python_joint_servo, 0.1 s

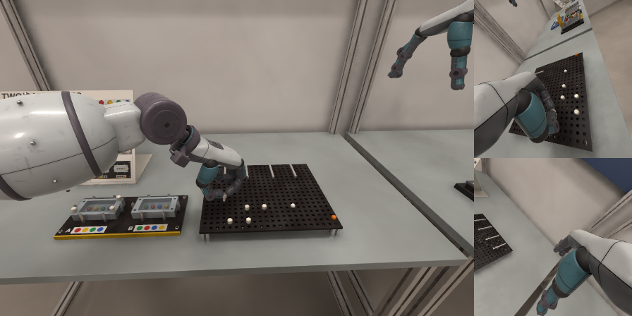R joints 55 89 18 94 89 -90 4, 602 -677 1137, 0 0 -100, 100 0 0, 119, tips 21 -14 152, 30 130 154, 6 130 155. L joints 127 24 -88 102 93 -55 -4, 670 -175 878, 0 -1 -100, -14 99 -1, 0, tips 24 -44 133, 27 -70 136, 9 -55 82. Torso joints 274. Base. Head -23 31. Camera 262 -36 1246, 79 -34 -52, -39 -92 0
right.servo_j([0.961, 1.553, 0.317, 1.643, 1.551, -1.568, 0.065])
right.gripper.move(0.119)
right.move_thumb(0.021, -0.014, 0.152)
right.move_index(0.030, 0.130, 0.154)
right.move_middle(0.006, 0.130, 0.155)
left.servo_j([2.212, 0.412, -1.538, 1.788, 1.619, -0.952, -0.066])
left.gripper.move(0.000)
left.move_thumb(0.024, -0.044, 0.133)
left.move_index(0.027, -0.070, 0.136)
left.move_middle(0.009, -0.055, 0.082)
torso.move(0.274)
base.move(0.000, 0.000, 0.000)
head.move(-0.405, 0.543)

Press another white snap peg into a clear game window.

right.servo_j([0.960, 1.557, 0.315, 1.643, 1.554, -1.564, 0.066])
left.servo_j([2.206, 0.481, -1.514, 1.763, 1.702, -0.990, -0.196])
left.move_thumb(0.025, -0.048, 0.131)
left.move_index(0.028, -0.067, 0.134)
